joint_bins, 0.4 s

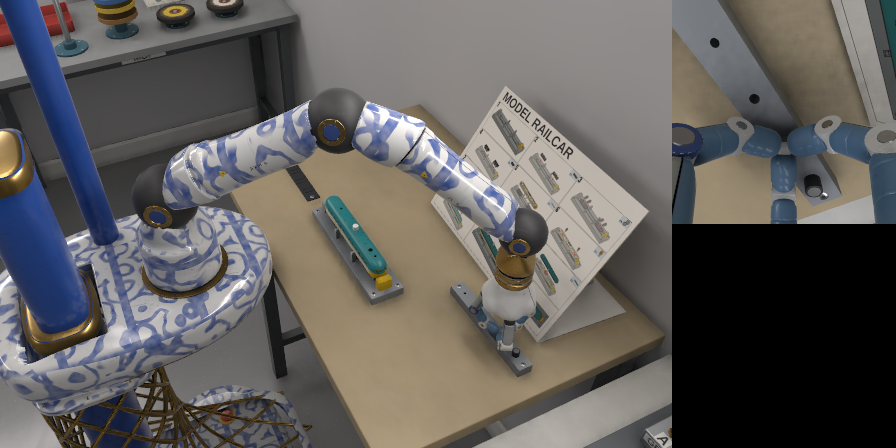R joints 29 55 -13 70 13 56 16, 527 -348 22, 0 0 -100, 50 -87 0, 7, tips 0 -11 132, 10 6 132, -10 5 132. Torso joints 581. Base. Camera -10 -893 950, 29 68 -67, 91 -42 -3

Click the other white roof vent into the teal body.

117 91 129 161 120 131 118 0 128 128 128 128 128 128 128 128 128 128 128 128 128
